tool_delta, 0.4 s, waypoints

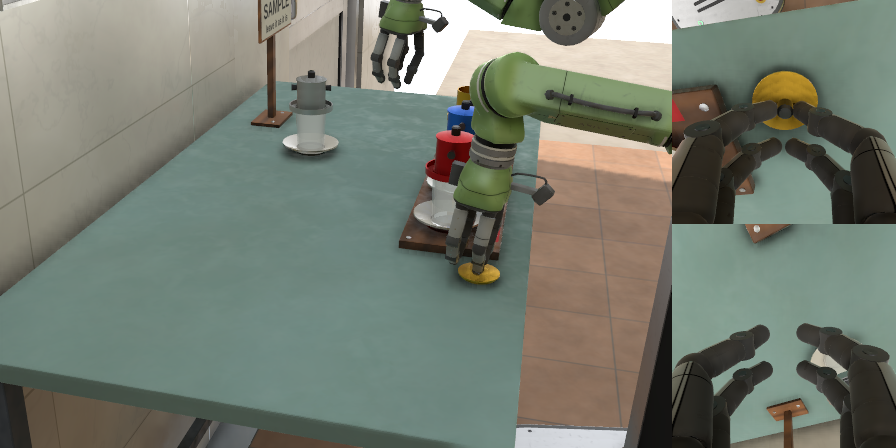R 123 407 1578, -9 99 7, -59 0 -81, 22, tips 18 -19 147, 18 19 147, -18 19 146, -18 -19 147. L 199 530 1055, -10 99 4, -39 0 -92, 11, tips 18 14 146, 18 -13 145, -18 -9 145, -18 9 145. Base. Camera 557, 1 42 91, 100 -2 0

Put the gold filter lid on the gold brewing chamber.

R499458505500500500501t500500500i500500500m500500500r500500500 L496499473500500500489t500497499i500504499m500500499r500499500 B500500500
